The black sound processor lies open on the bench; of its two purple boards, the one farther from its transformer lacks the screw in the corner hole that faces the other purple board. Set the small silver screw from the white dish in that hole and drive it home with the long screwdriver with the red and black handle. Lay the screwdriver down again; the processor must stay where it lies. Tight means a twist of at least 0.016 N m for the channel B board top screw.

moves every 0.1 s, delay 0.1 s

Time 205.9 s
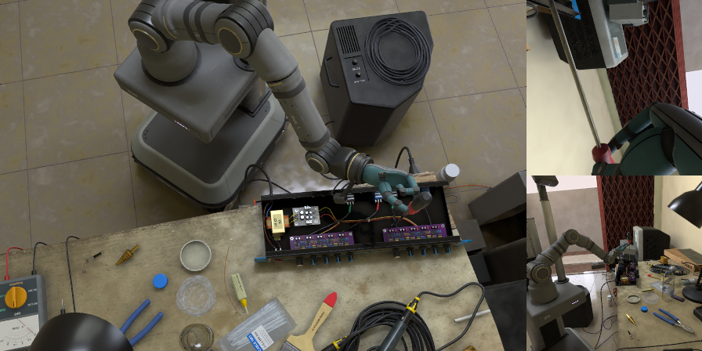C572 R571725313529450419595503532006t514525604i513549606m506538553e491696390

R496500499500482500500
R497500500500488500500
R498499500
hold
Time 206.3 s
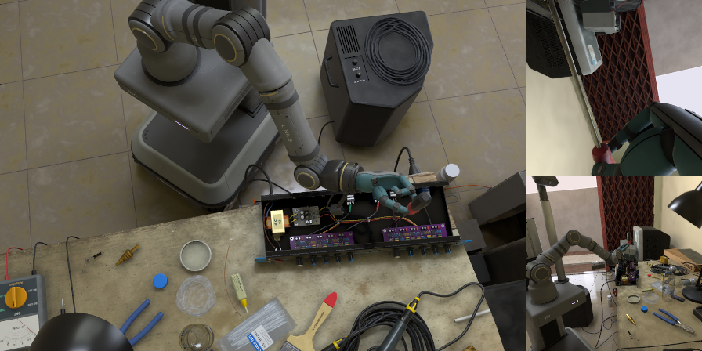C572 R570726313543450425587503549006t514525604i513549606m506538553e489697386

R499498499500499500500
hold
hold
hold
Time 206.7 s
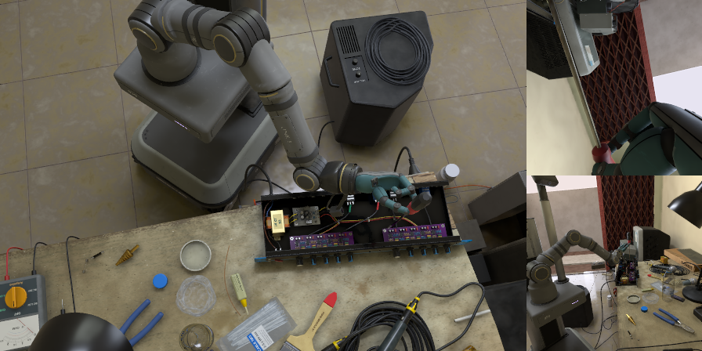C572 R570725313545450426586503551006t514525604i513549606m506538553e489697386

R498499500
R497498499
R496498498
R495498498
R495498498
R495499498
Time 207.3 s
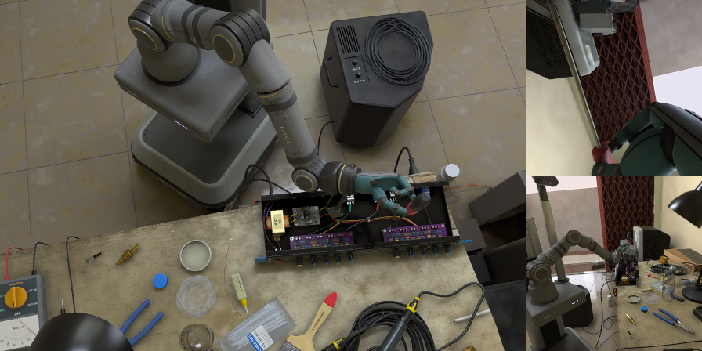C572 R569725313545450426586503551006t514525604i513549606m506538553e489697385

hold
R497500499
hold
hold
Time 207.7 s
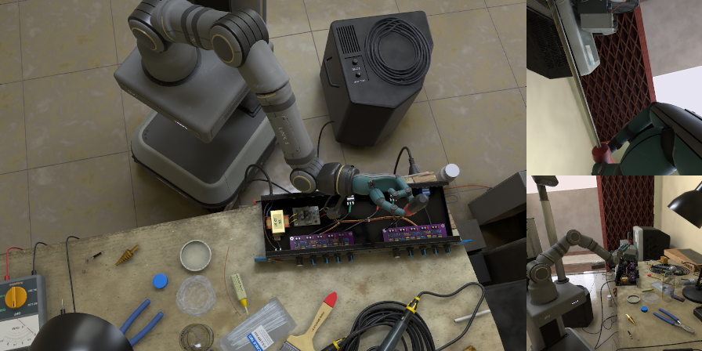C572 R568725312545450426586503551006t514525604i513549606m506538553e488696385

hold
Rt500516495
hold
hold
hold
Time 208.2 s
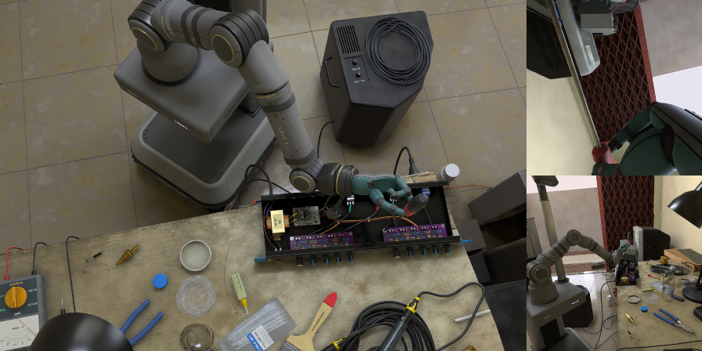C572 R568725312545450426586503551006t513525604i513549606m506538553e488696385

R499500500
hold
R499501500
hold
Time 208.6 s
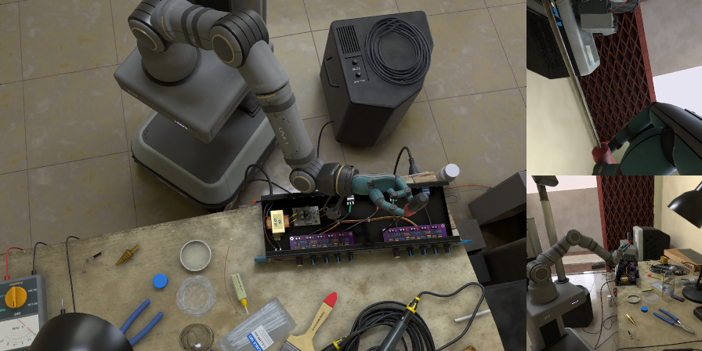C572 R568726312545450426586503551006t513525604i513550606m506538553e489696385

hold
R499500500
hold
hold
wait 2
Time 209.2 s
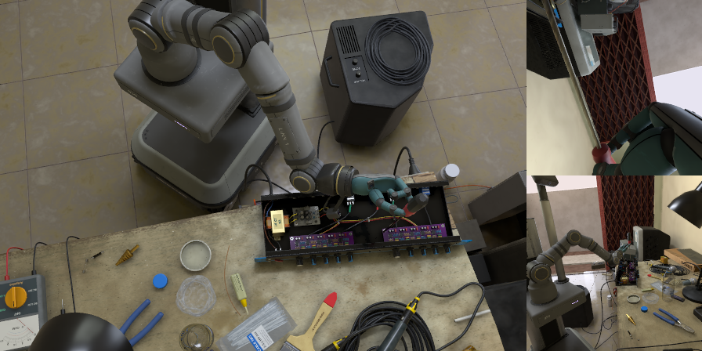C572 R568726312545450426586503551006t513525604i513550606m506538553e489697385

R499498500
R499497500
hold
R499497500
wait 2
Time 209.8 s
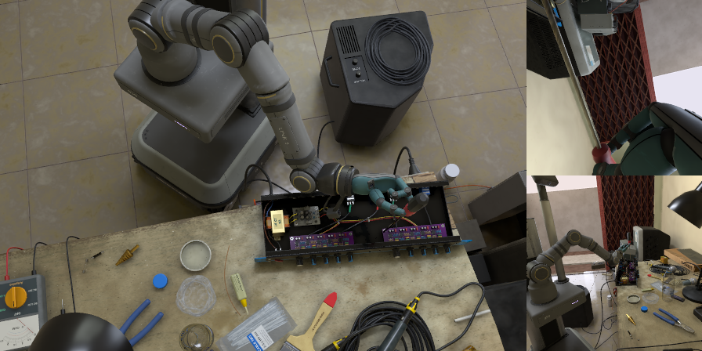C572 R569726312545450426586503551006t513525604i513550606m506538553e489697385

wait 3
R499498500
R500497501
hold
R501498502
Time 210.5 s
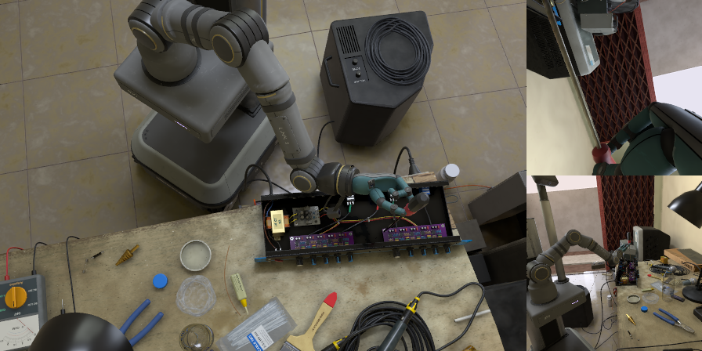C572 R569725312545450426586503551006t513525604i513550606m506538553e488696385

R501500502
hold
hold
hold
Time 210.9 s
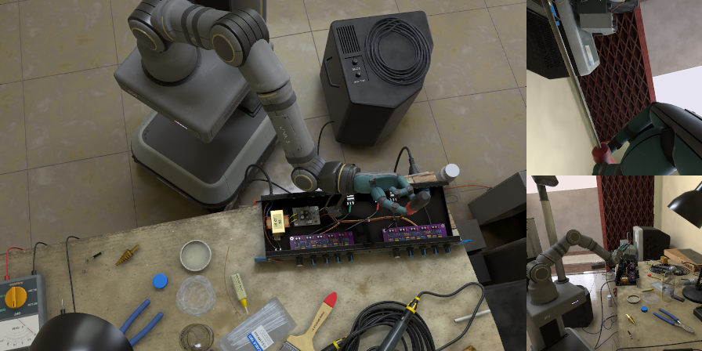C572 R569725313545450426586503551006t513525604i513550606m506538553e489696386

hold
hold
hold
R499500501
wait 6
R499500500
hold
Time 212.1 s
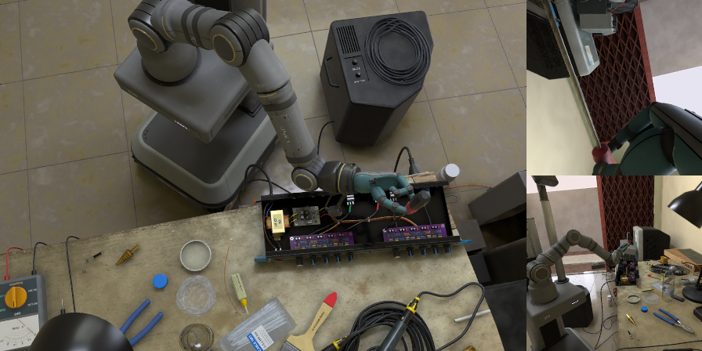C572 R569726313545450426586503551006t513525604i513550606m506538553e489696386

hold
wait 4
R498500499
R498501499
hold
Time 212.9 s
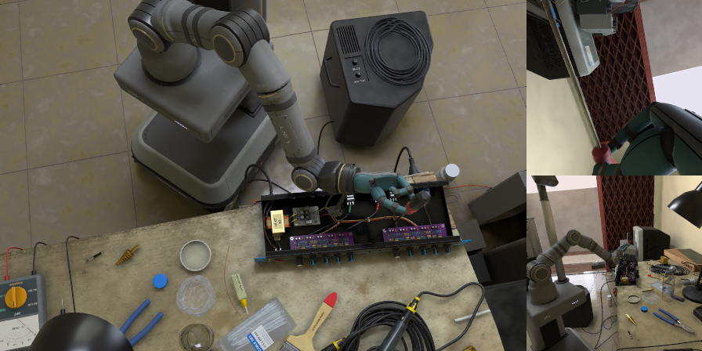C572 R569726313545450426586503551006t513525604i513550606m506538553e489697386

R499500500
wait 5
Rt501513496i502486495
R499500500500501500500t501512497i502488496
R499500500500503500500t501510497i502489496
R500500500500506500500
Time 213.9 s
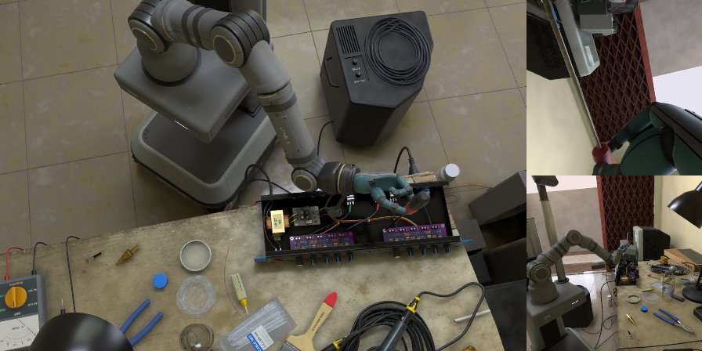C572 R569726313545450426586503551006t513525604i513550606m506538553e489697385

R500500501500510500500t501509498i502490497
R501500501500513500500
R501500501500514500500t501509498
R501500501500515500500i501491497
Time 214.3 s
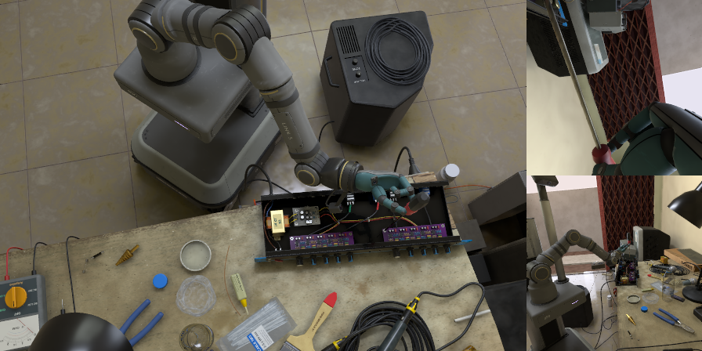C572 R569726313538450422590503543007t513525604i514550606m506538553e490696387

R501500501500515500500t501508498
R502500501500516500500
R502500501500516500500
R501500500500516500500
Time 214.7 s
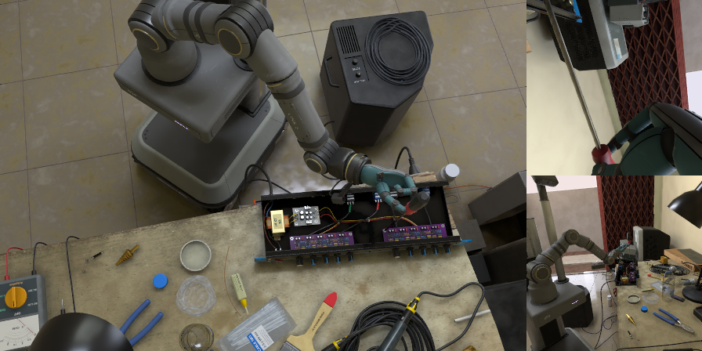C572 R570726313525450417596503527007t513524604i513550606m506538553e491696390

R501500501501515500500i501492498
R501500500501515500500
hold
R500500500500506500500
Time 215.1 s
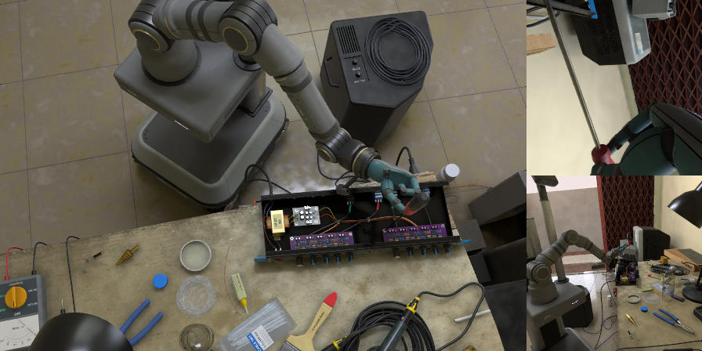C572 R570726313510450414599503510007t514524605i513550606m506538553e493697392

Rt500510498i502491497
hold
hold
hold
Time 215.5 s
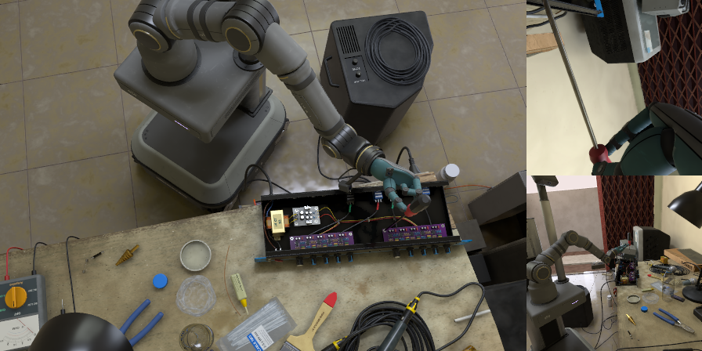C572 R570727313505450413600503504005t514526605i514549606m506538553e493697393

R498499500500495499500t499510497i501489496
R497499500500491499500t500511497i502488496
R496498499500488500500t500511496
R496497499500488500500
R497495500500491500500i501487495
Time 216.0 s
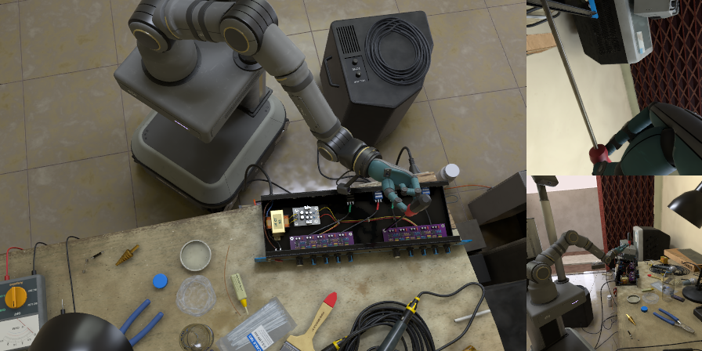C572 R570727313512450414599503512005t513526605i514549606m506538553e493697392

R498493500
R498487500
R498481500
R499470500
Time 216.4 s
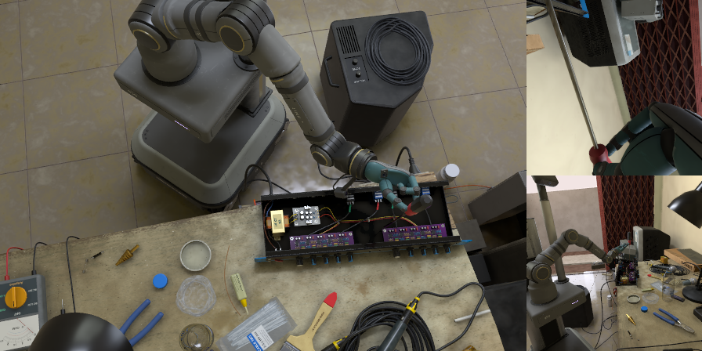C572 R570725313518450415598503520005t513526604i513549606m506538553e491695391

R498462500
R492457498502501499500
R483458496505503498500
R471470494510505497500
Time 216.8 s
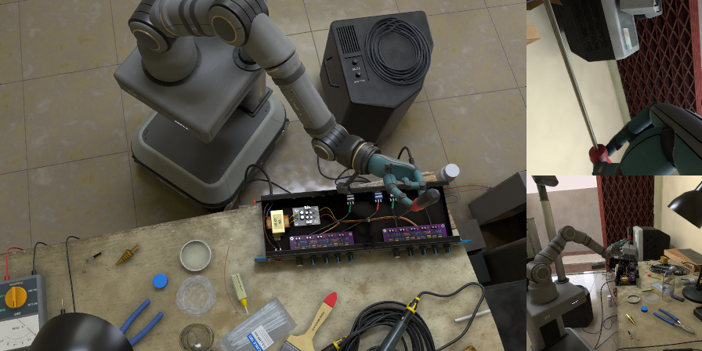C572 R569714313518451415598503520005t513526604i513549606m506538553e487689393

R461484492514508495500
R454497490517509494500
R451504489518510494500
R451506489518510494500
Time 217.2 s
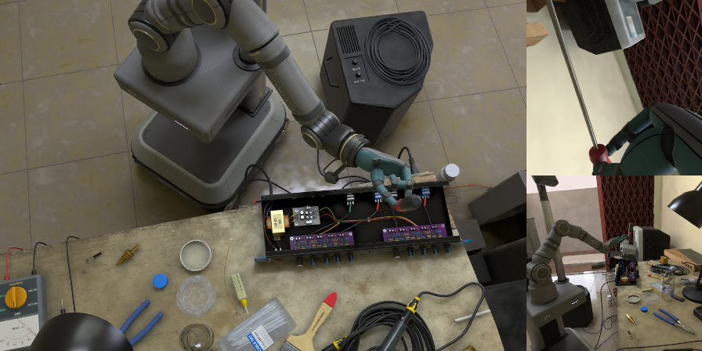C572 R561708311512460409599497514005t513526604i513548606m506538553e480680396

R451506489517510494500
R450506489517510494500
R450507489518510494500
R450507489518510494500
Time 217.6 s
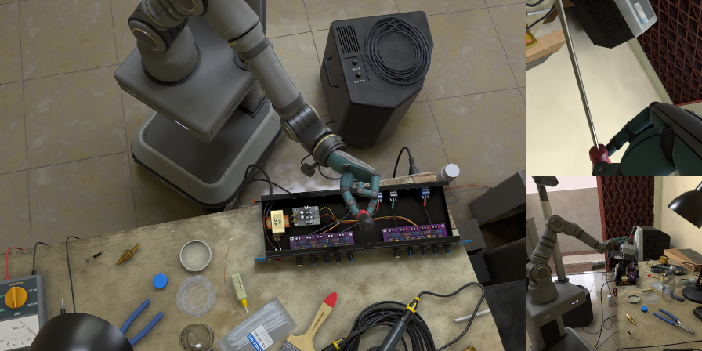C572 R542711307498481402599489500005t513526604i513548606m506538553e472674399

R450507489518510494500
R451506489517509494500
R450506488517509494500
R450506488518510494500
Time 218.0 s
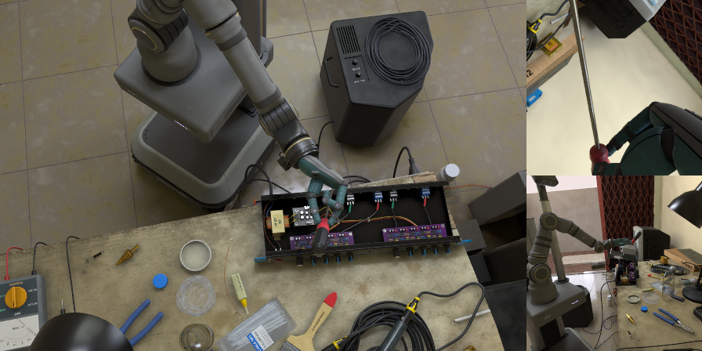C572 R526714303486501401598483486005t513526604i513548606m506538553e463670401

R450507487518510495500
R449510488518510495500
R447512488517509495500
R446516489517509494500
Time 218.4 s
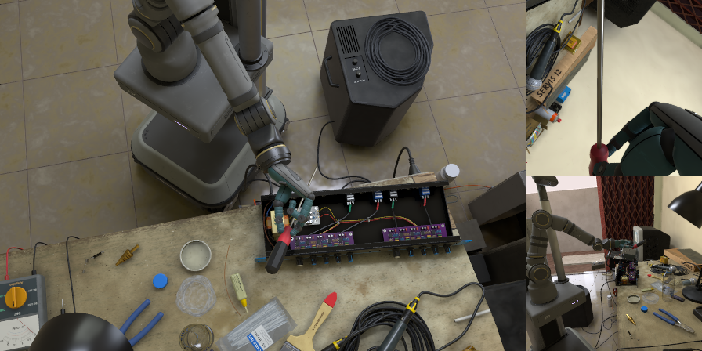C572 R510717299477522405594482473004t513526604i513548605m506538553e456667404

R445519489516509495500i502491497
R446522489515508495500t501504499i501496499
R447523489514508496500t500495502i499505502m500499510
R461517492510506497500t499498502i499501502
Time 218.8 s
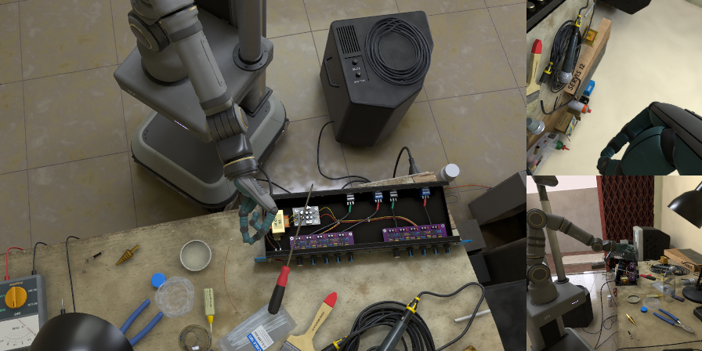C572 R492724296470540414590483460000t513532602i515541603m506538553e451666405

Rt499500502
R492503499502501499500t500503501i500498500
R497501500t500505500
Rt500506500
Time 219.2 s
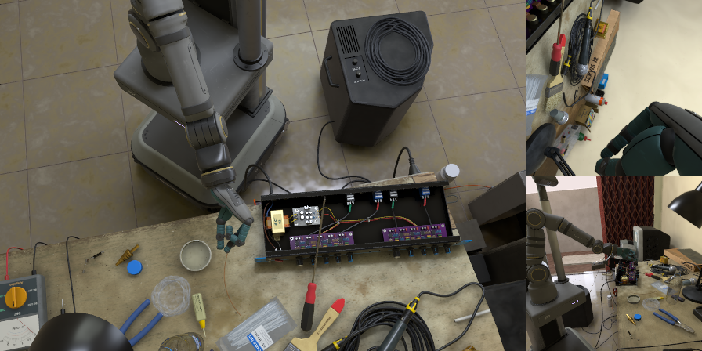C572 R483728294467548419588484454000t512530604i514543606m506537562e450666405

Rt500502499
Rt501504498i501495498m500500499
Rt501504498i501494498m500500497
hold
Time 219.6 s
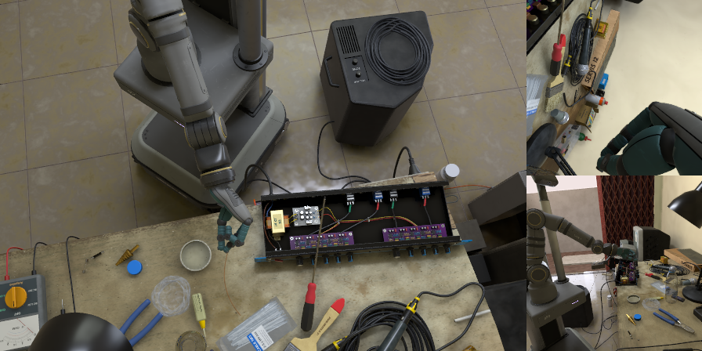C572 R483729294467548419587484454000t512533604i514543605m506537563e450666405

Rm500500497
Rm500500497
hold
hold
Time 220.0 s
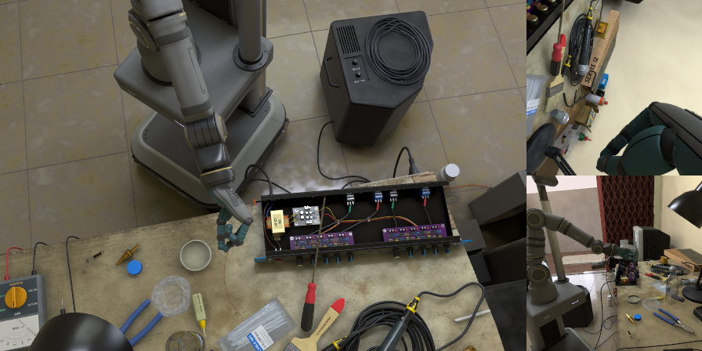C572 R483728294467548419587484454000t513533604i514542605m506537559e450666405

Ri501496499
hold
hold
Rt500504499
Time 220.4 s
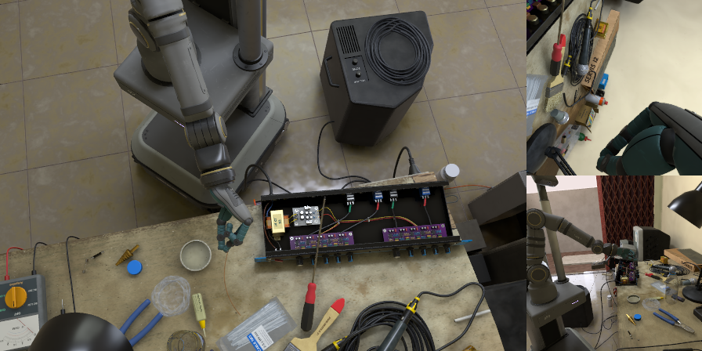C572 R483728294467548419588484454000t513533604i514542605m506537557e450666405

Ri500497499
Rt500504499
hold
hold
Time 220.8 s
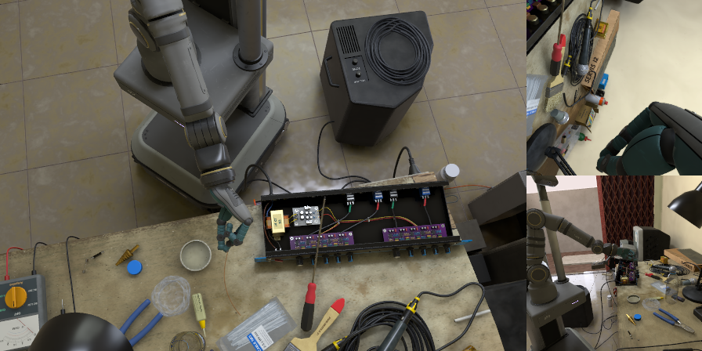C572 R483728294467548419588484454000t512533604i514542605m506537557e450666405

Rt501504499i501497499
hold
hold
hold
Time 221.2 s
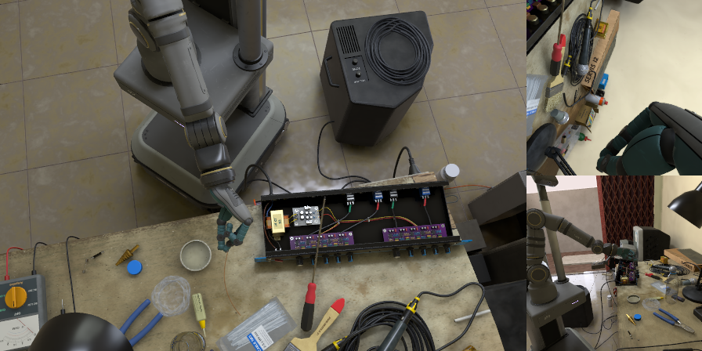C572 R483728294467548419588484454000t512533604i515542605m506537557e450666405

Rt500503499i500497499
hold
hold
hold
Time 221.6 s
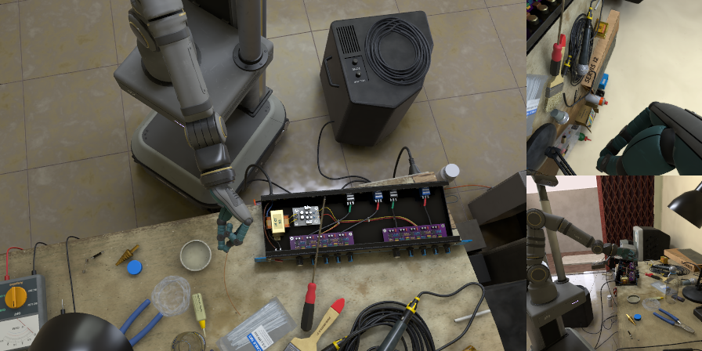C572 R483728294467548419588484454000t512533604i515542605m506537557e450666405

hold
hold
hold
hold
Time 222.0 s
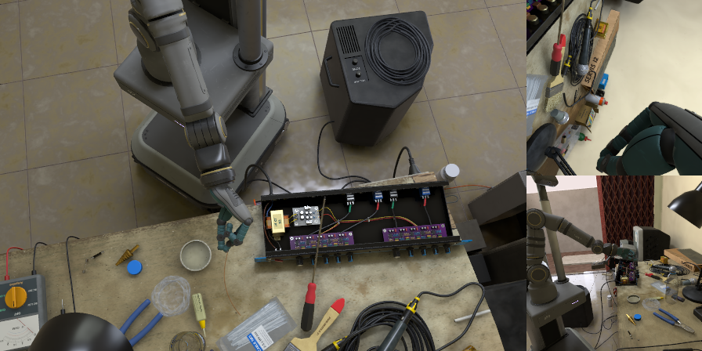C572 R483728294467548419587484454000t512533604i514542605m506537557e450666405

hold
hold
hold
hold
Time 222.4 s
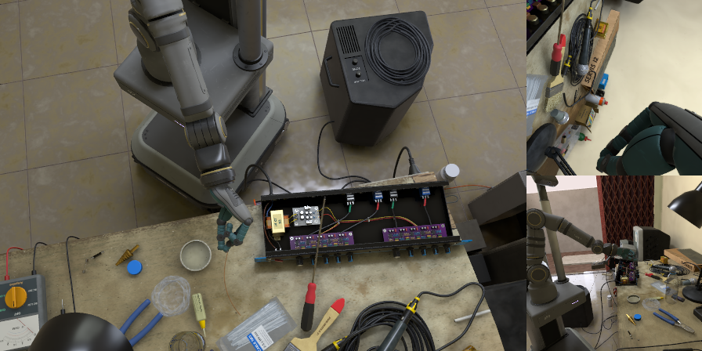C572 R483728294467548419588484454000t512533604i514542605m506537557e450666405

hold
Ri501498499
hold
hold
